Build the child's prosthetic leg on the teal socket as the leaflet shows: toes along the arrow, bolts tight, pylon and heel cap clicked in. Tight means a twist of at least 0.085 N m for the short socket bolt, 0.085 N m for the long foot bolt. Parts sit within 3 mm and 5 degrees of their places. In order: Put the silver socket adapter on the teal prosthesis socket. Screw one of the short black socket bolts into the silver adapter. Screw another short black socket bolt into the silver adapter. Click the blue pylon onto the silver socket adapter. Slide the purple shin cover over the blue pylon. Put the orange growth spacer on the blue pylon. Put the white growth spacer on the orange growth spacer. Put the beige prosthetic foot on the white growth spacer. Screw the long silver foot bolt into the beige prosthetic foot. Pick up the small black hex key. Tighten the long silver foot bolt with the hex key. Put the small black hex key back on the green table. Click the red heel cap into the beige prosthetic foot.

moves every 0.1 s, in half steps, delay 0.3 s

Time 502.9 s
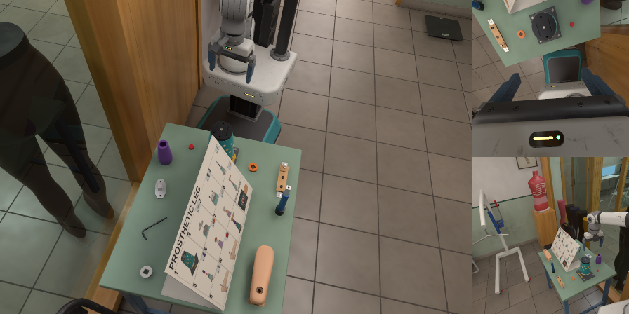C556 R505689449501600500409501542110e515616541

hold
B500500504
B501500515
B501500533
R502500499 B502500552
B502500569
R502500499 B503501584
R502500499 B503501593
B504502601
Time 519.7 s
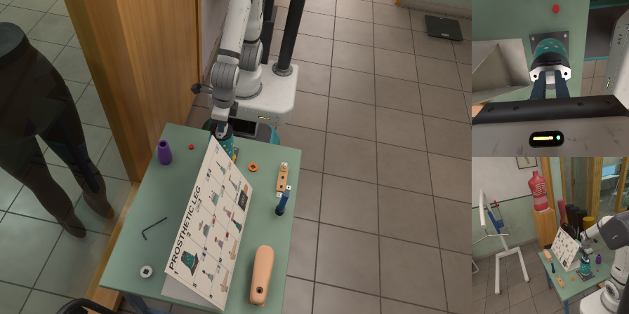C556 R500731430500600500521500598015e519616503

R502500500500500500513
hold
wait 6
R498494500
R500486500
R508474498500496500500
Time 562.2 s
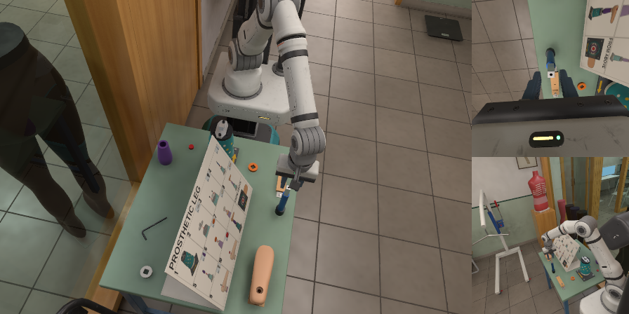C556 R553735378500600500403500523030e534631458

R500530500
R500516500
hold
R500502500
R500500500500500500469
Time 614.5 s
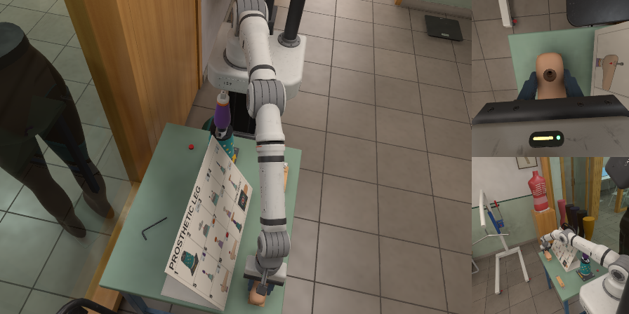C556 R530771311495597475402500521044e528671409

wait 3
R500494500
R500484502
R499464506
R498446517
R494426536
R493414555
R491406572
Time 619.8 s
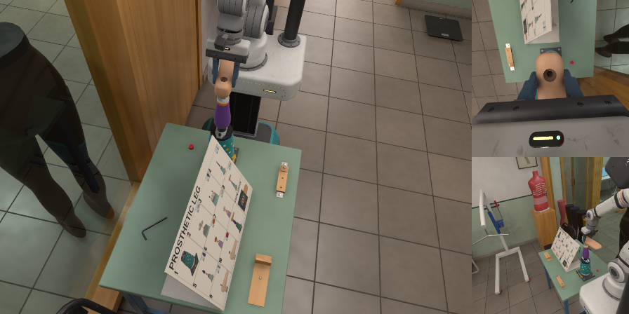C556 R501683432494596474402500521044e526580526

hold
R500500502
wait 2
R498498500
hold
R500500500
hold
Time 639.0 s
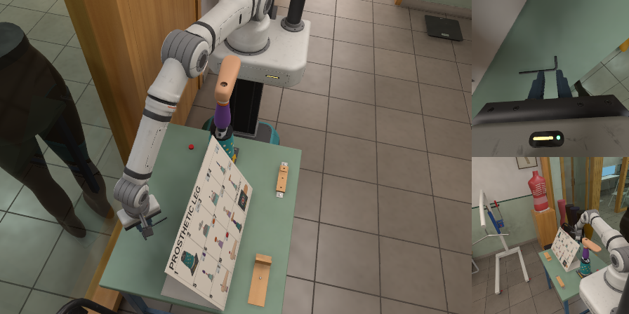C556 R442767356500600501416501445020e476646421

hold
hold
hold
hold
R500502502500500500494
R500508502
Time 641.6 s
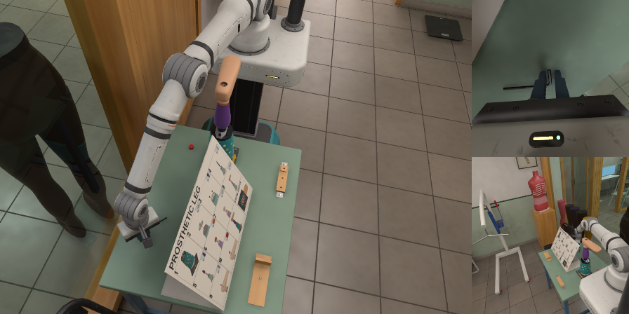C556 R440779354500600500417500444014e475663420

hold
hold
hold
R500500502500500500486
hold
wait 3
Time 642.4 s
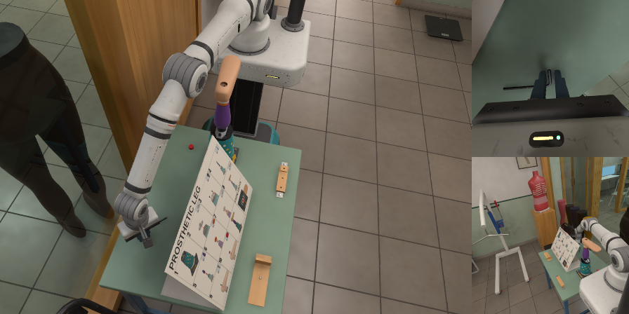C556 R440779354500600500417500444011e475663420

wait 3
R500492500
R500480500500500502500
R500454502499500504500
R501430504500502510500
R499406506500506516500
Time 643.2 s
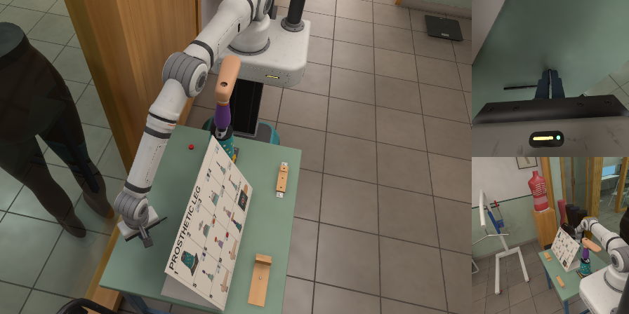C556 R440778354500600500417500444004e475663420

R502390508500510525500
R505380513499512531500
R509380518500514533500
R512382522498514533500
R516382525496512536500
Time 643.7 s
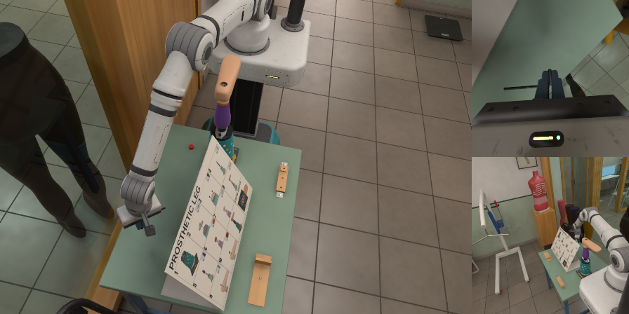C556 R441756356485599499415487449004e479640420

R522384530496512536500
R525386535496512536500
R530390538494512534500
R535390543494512534500
R539394548492512535500
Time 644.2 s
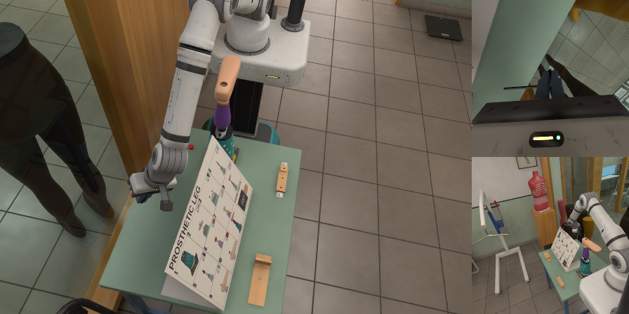C556 R445725362455589500418459460004e492611427

R541398550492512535500
R546402553492512535500
R551404556492510535500
R554408561490510535500
R557412564490510535500
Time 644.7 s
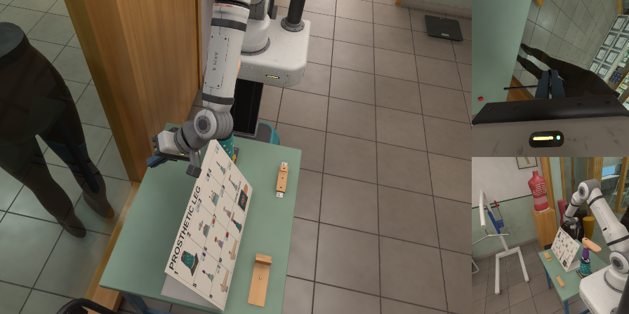C556 R455697374429571500432432471004e507591439

R560418568490508535500
R562422569490508535500
R565426573488508536500
R567432574488506534500
R570438578488506534500
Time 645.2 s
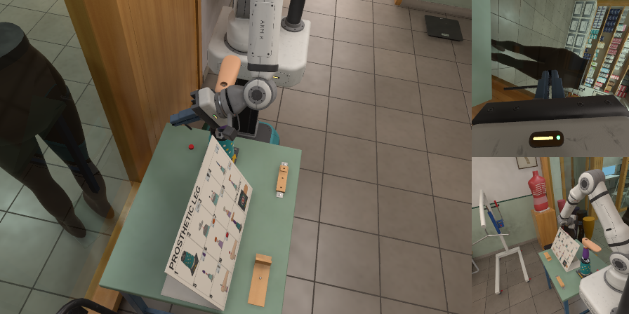C556 R470673391411545500456412483004e521578453

R571444581488506534500
R571458581490504533500
R571472580491504529500
R560492568493504522500
R543508551495502514500
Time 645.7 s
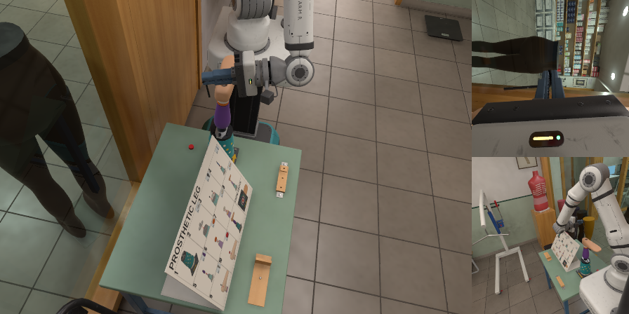C556 R488656412401515500485401496004e531572465

R524516529499502506500
R510514514
R501510506
hold
hold
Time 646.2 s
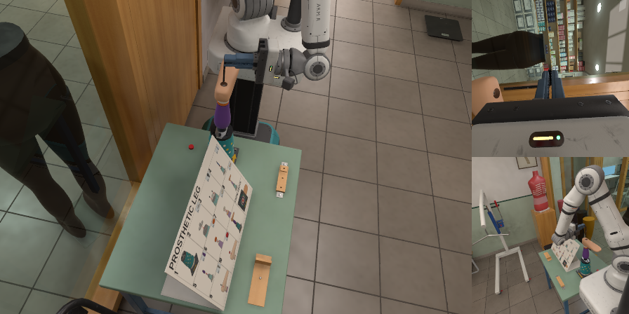C556 R500655425400500500500400501004e540572467

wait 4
R502500500
R502502500
R502504501
R503506503
R503508503
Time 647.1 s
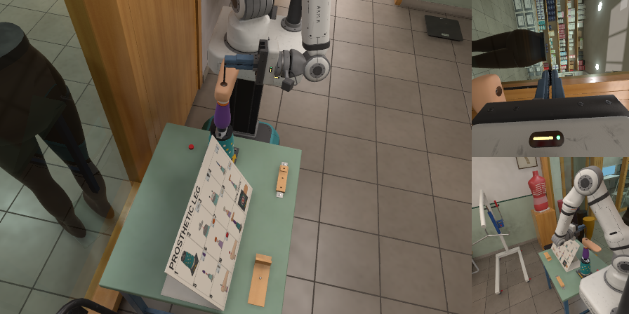C556 R500656426400501501499400500004e541573466

R503508503
R503508503
R503508503
R501508504
R500508502
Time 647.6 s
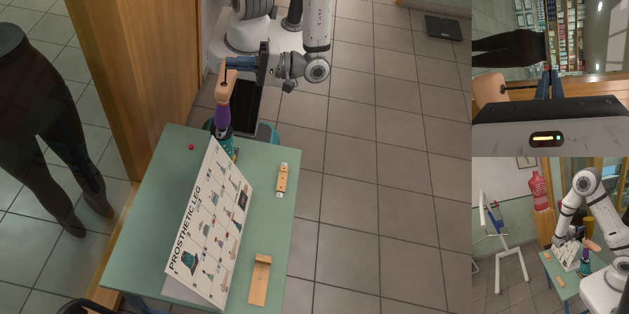C556 R501658426400500501500400500004e542574465

R500508502
R500506500
R500504500
R500506500
R500506500
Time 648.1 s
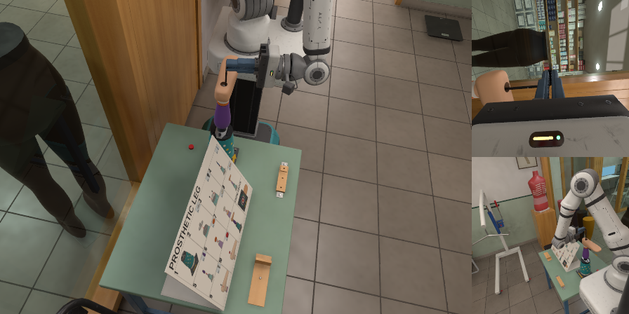C556 R501660427400500501500400500004e543575463

R500500500
hold
hold
hold
hold
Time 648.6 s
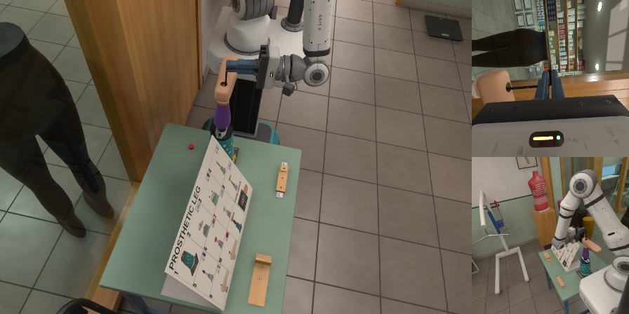C556 R501661427400500501500400500004e543576462

hold
hold
R500500500500500500518
hold
hold
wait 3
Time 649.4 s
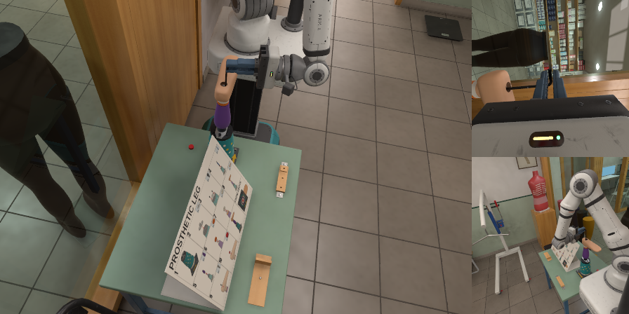C556 R501661427400500501500400500013e543576462

hold
hold
hold
hold
hold
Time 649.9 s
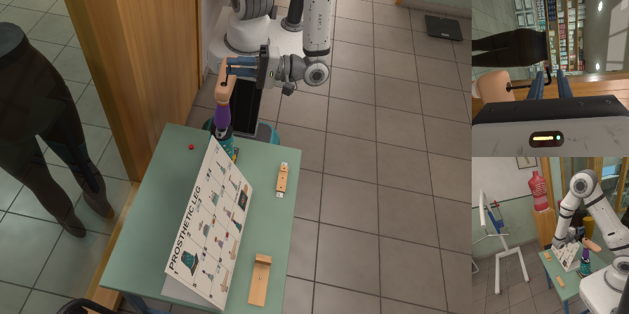C556 R501661427400500501500400500022e543576462

hold
hold
hold
R510498500
R520498499501502494500
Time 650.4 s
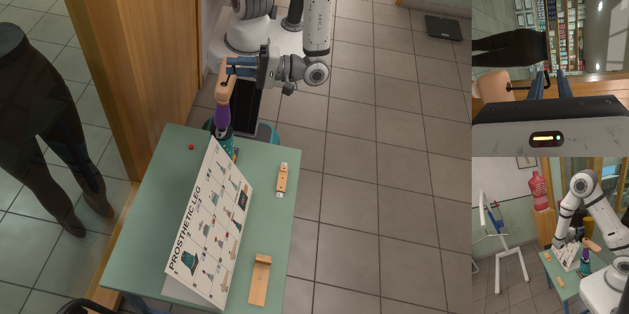C556 R501661427400500501500400500022e543576462

R523496501502504475500
R515492503503506454500
R501490504503506436500
R493492504504506423500
R490492502505506419500
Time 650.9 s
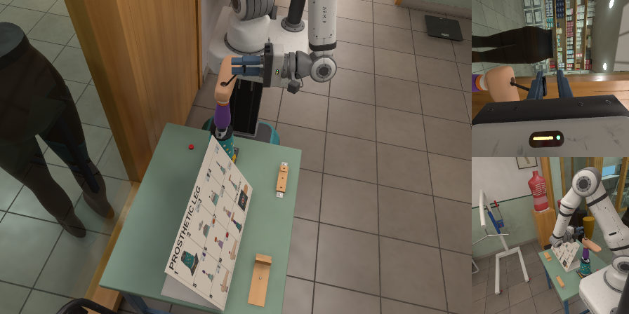C556 R505660426401513503487401499022e543574466

R488494503505506419500
R488496503505506419500
R490498502505506419500
R492500502503504419500
R494502501500502424500
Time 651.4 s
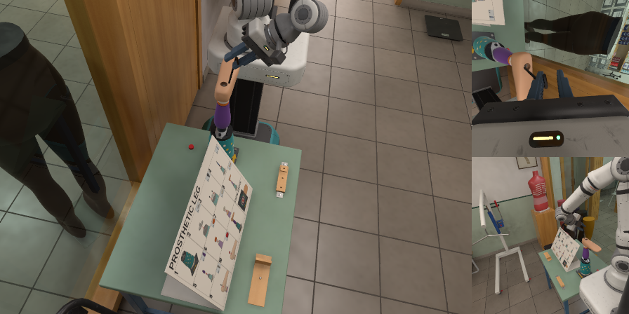C556 R503658427433574510426433499022e525562494

R496500501500502440500
R498500500500500459500
R500502500501500479500
hold
hold
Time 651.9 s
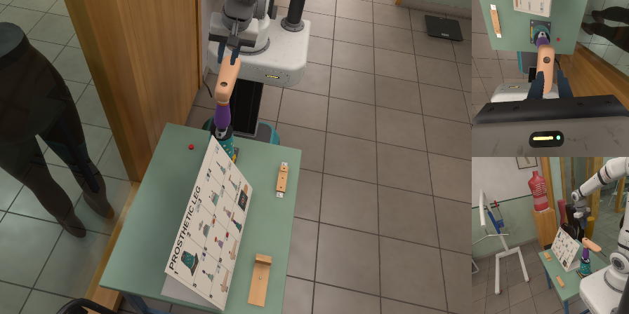C556 R501658427492599512400492501022e521561505

R500500500500500500500
R500500500
hold
hold
hold
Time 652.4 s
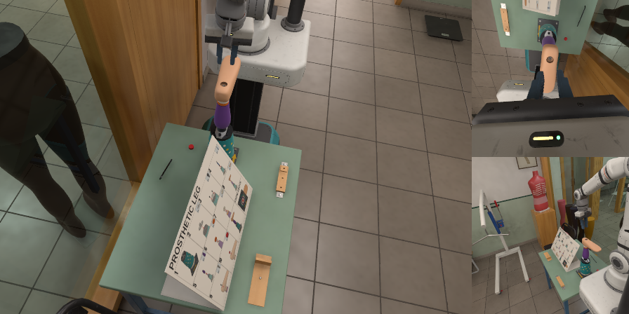C556 R501658427498599512400498501022e520561504

hold
R500500500500500500492
R500506502
R500512502
R501522504
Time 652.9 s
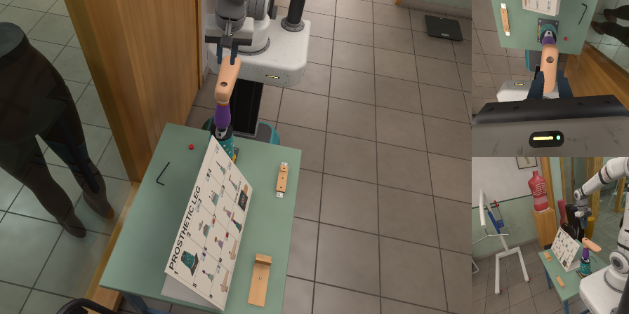C556 R501658427498599512400498501022e520561504

R501530504
R501530504
R499528504
R499520502
R500512500
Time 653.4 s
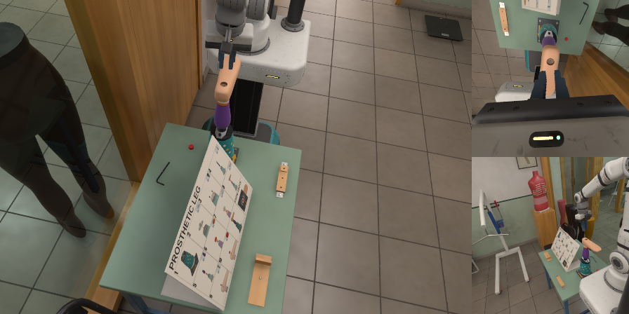C556 R501663428498599512400498501014e520561502

hold
hold
R500500502500500500486
hold
hold
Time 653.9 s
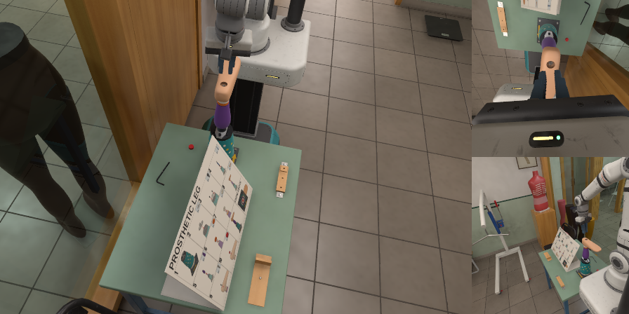C556 R501667428498599512400498501014e519561500

hold
hold
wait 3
R487504497500498500500
R471514493500494500520
R447528484500488498500
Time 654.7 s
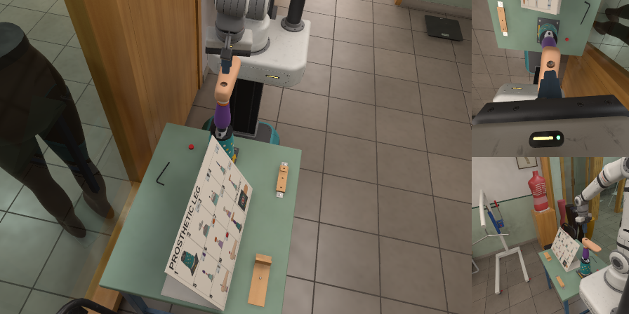C556 R501667428498599512400498501000e519561501

R428540474499482496500
R414554467497474497500
R410562462497470497500
R414572461497468497500
R418578460497466497500
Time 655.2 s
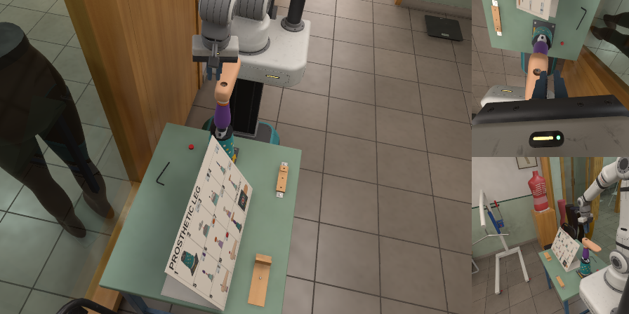C556 R491673425498599512400499493015e516563493

R425584461496466499500
R433590463496466499500
R441598467495466497500
R447602468495466497500
R454606470496466499500
